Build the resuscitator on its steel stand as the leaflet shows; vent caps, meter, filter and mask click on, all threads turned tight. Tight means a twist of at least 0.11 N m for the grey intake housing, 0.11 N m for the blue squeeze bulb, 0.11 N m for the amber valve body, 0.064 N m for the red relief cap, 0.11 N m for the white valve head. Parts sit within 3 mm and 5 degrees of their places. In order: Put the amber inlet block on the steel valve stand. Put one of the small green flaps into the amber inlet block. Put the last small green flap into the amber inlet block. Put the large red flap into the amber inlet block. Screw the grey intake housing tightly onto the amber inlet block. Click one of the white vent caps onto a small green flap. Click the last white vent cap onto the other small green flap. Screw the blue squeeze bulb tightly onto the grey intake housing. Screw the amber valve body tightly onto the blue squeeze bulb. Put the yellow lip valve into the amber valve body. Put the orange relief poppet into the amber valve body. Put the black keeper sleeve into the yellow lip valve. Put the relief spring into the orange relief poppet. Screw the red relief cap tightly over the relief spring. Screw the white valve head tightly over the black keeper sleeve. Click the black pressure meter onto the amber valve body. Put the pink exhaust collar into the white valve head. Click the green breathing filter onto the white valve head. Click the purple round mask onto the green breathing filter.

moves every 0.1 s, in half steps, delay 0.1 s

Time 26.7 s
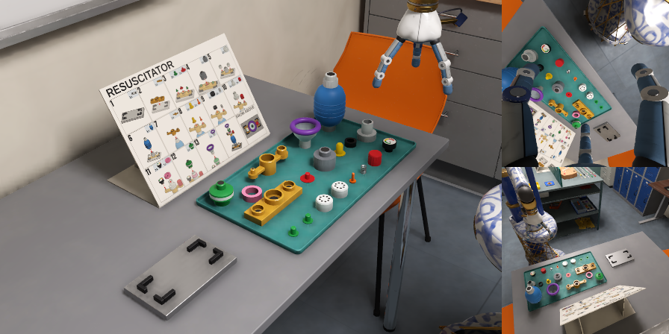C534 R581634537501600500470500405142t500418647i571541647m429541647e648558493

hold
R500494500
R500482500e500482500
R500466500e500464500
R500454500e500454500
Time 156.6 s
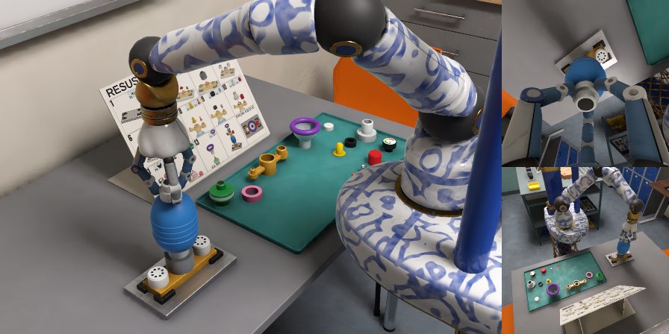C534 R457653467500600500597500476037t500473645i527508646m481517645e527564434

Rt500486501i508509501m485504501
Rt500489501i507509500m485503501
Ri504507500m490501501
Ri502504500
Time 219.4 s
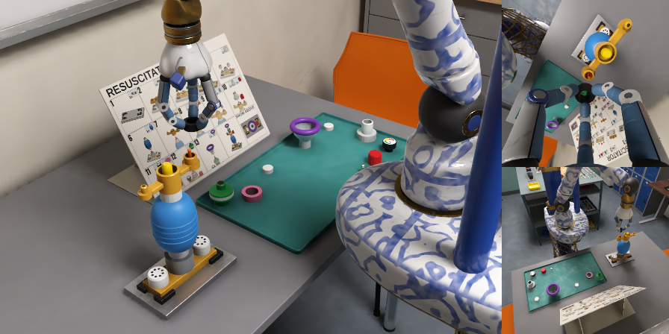C534 R467624477500600500416500554025t500480646i517510645m481510645e544543461

R460526452e465524474
R477528473e477518480
R489528488
R497520498
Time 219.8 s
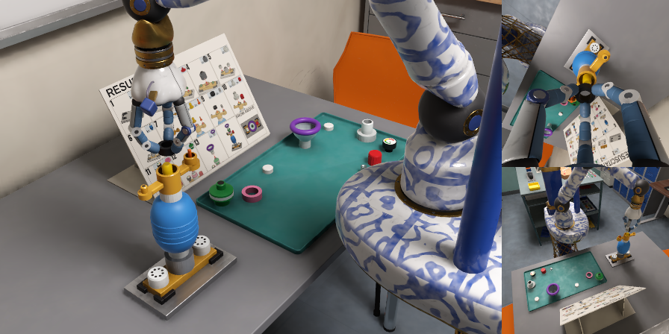C534 R458629467500600500415500553025t500480646i517510645m481510645e537548455

R500512500
R502506501
hold
hold
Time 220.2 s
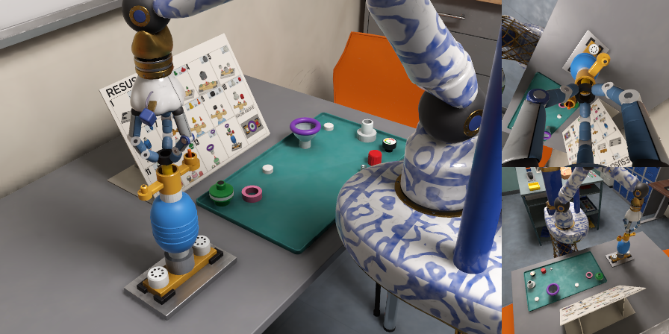C534 R457632466500600500415500553025t500480646i517510645m481510645e536549455

hold
hold
R501504503499500502500
R501510503496500502500t500518491i480487488
R501514503494500508500
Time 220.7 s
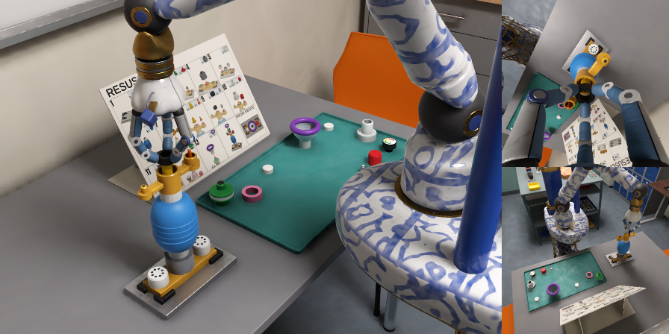C534 R457633467499600499415500553025t500480646i517510645m481510645e536548455

R501516503493500514500
R502514501492500516500
R502510501493500514500
R502508501494500508500
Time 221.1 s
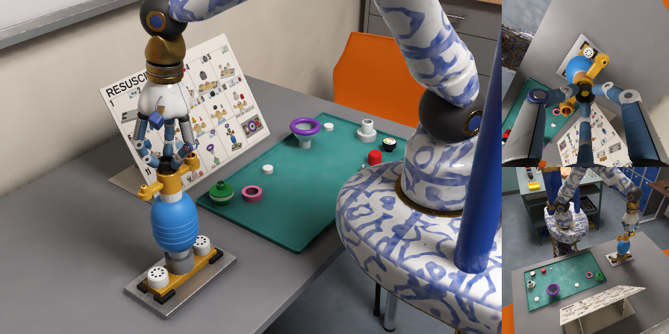C534 R457636467490599494416494553025t500480646i517510645m481511645e539546457

R504506501
R503504502501500498500
R503502502504500493500
R502502501506500487500
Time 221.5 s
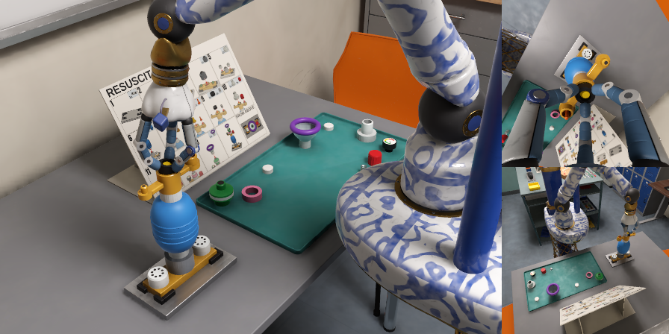C534 R458637467488599493416494553025t500480646i517510645m481511645e540545458

R498504499508500484500
R495504497508500484500
R495502497508500488500
R497500498504500493500
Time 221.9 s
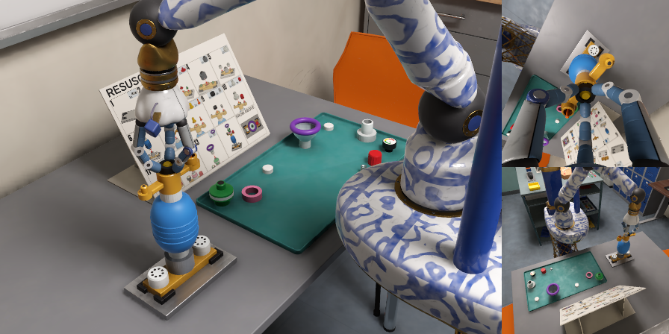C534 R458638467499600499415500553025t500480645i517510646m481511645e535549456

hold
R500500500
hold
Rt500514494i484490492m516491492
Rt500505498i494496498m506497498
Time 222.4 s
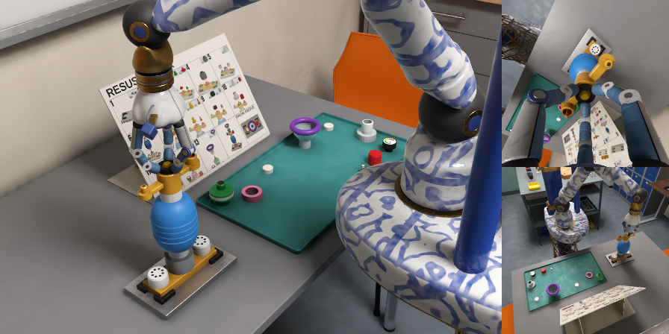C534 R457638467501600500415501553025t500480646i517510646m481511645e534550455

Rt500499500i501500500m499500500
Rt500499500i501500500m499501500
Rt500498500i501501500m499501500
Rt500498499i501501499m499501499
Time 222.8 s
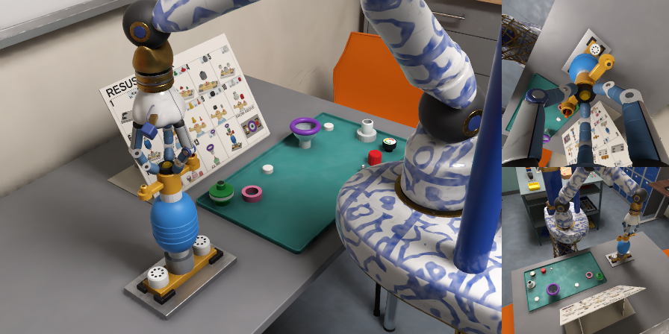C534 R457638467501600500415501553029t500478646i519511646m479512646e534550455

Rt500495500i505503500m496502500
Rt500494500i506503500m495503500
Rt500495501m496502501
hold
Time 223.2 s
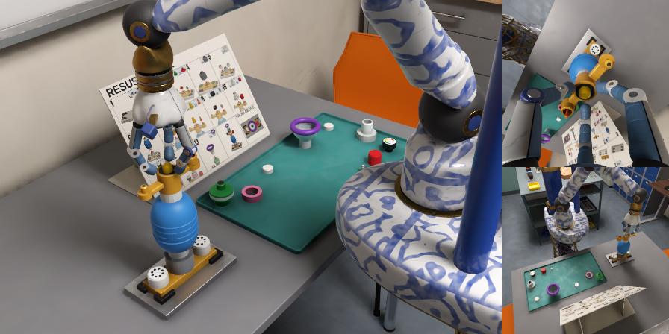C534 R457638467501600500415501553039t500472646i524514646m476514646e534550455

Ri501501500
R500492500
R500484500
R502478501
R502474501
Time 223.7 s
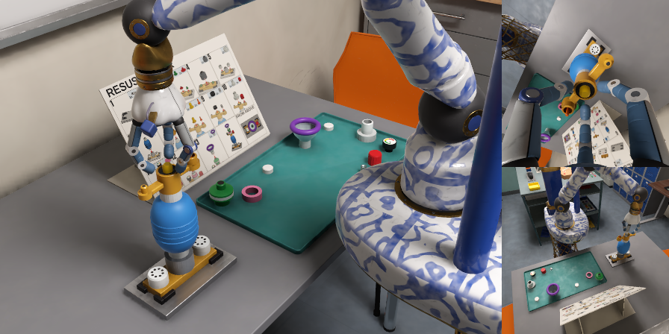C534 R457637467501600500415501553043t500471646i525515646m475515646e534550455

R500476500
R500482500
hold
hold
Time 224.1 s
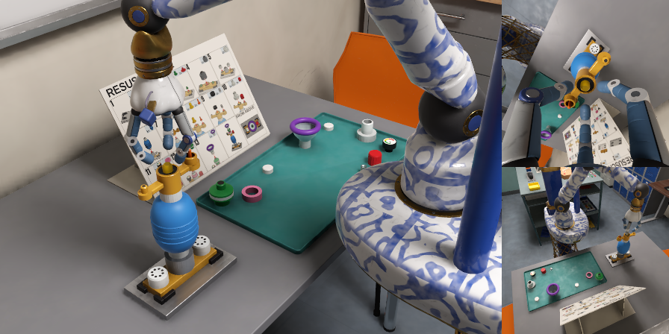C534 R457632467501600500415501553043t500471646i525515646m475515646e535549455

hold
R500492500t500502500i498499500m502499500
R500480500t500503499i496498499m504498499
R503468502t500509497i489493496m511493496
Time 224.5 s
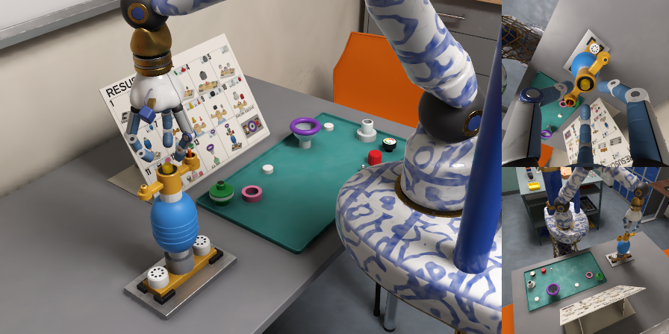C534 R457631467501600500415501553041t500472646i525514646m475514646e536549455

R506460506t500501500i498499500m502499500
R519462518t500507498i491495497m509495497
R537468532t500497502i505503502m495503502
R555480547
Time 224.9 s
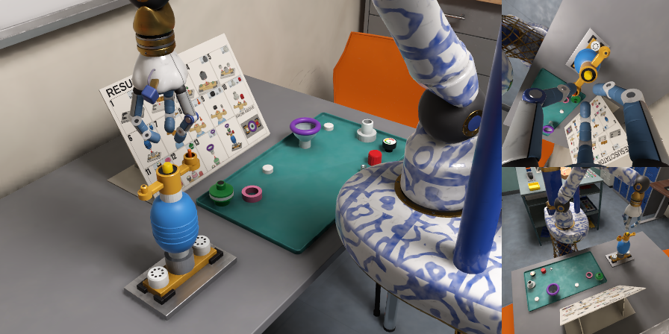C534 R460623469501600500415501553025t500478645i517510644m483510644e539546457

R569488558500498500500t500495502
R578498567
R583506570501498498500
R583512570
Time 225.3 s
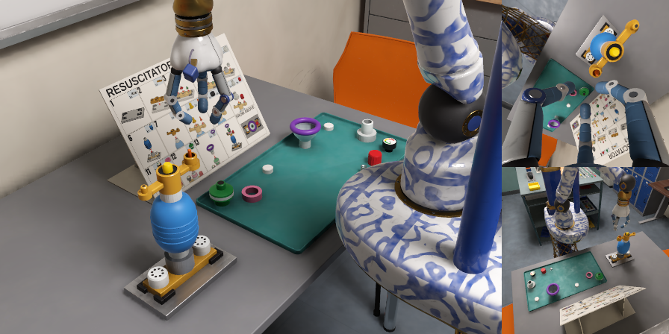C534 R475621482500600500415500552037t500473647i523513646m477513646e551540464

R583516570501498498500
R585520571
R585524571501498498500
R581526569
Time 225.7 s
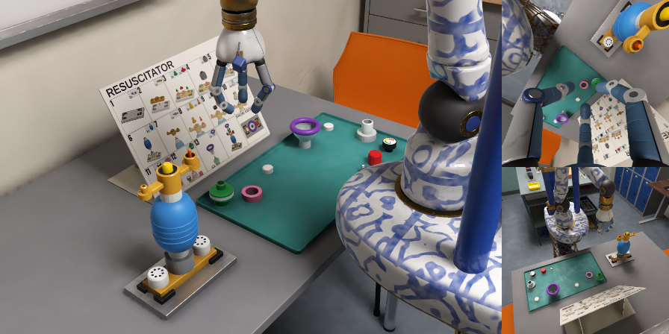C534 R493625496500600500414500551037t500473647i523513646m477513646e565536471

R581530569501498498500
R580532568
R578534567501498498500
R578538567
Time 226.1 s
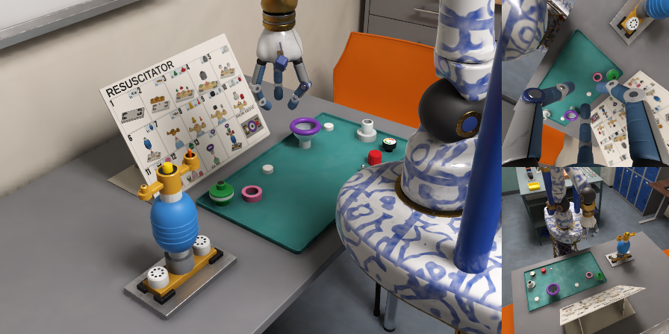C534 R511632511500600500413500550037t500473647i523513646m477513646e575535476

R578542567501498498500
R577544566
R575548564501498498500
R573550563
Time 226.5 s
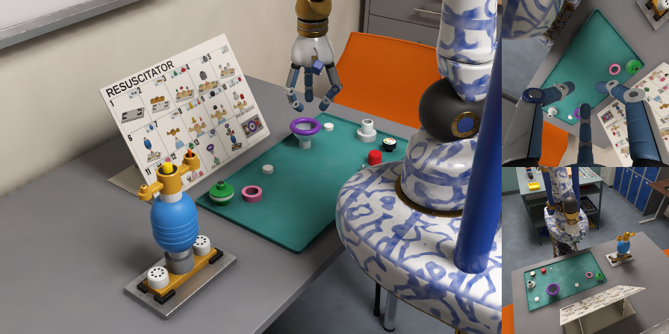C534 R528641525500600499413501549037t500473647i523513646m477513646e578535478

R572554562e438504502
R571560559503498499500e412512509
R567562559e404520525
R565568558502498497500e411528551
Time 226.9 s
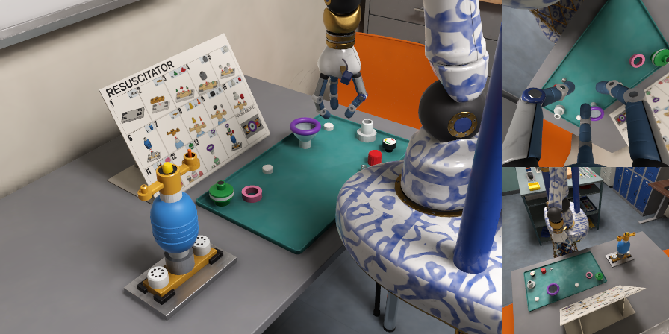C534 R543653537500600499412500547037t500473647i523513646m477513646e566536479

R562574556e428536572
R558582551503498499500e444542588
R552586544
R543590536503498499500
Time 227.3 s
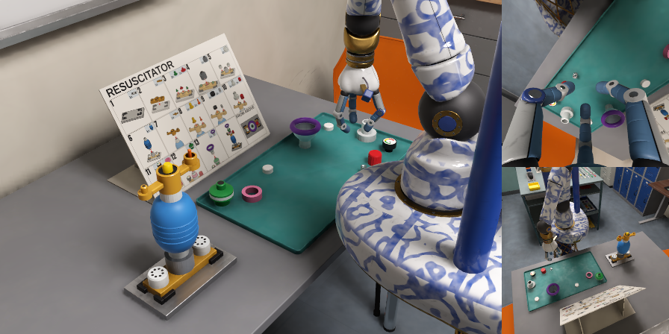C534 R556670548501600499411501546037t500473647i523513646m477513646e550543493

R530588527
R519578518
R511564509
R505548503
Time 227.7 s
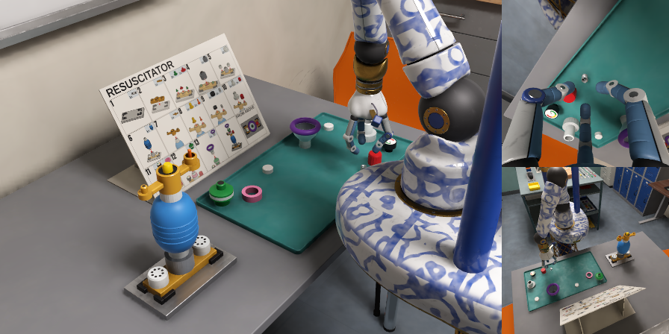C534 R562688553501600500411501546037t500473647i523513646m477513646e547553513

R501536503
R499522502
R500512500
R500504500
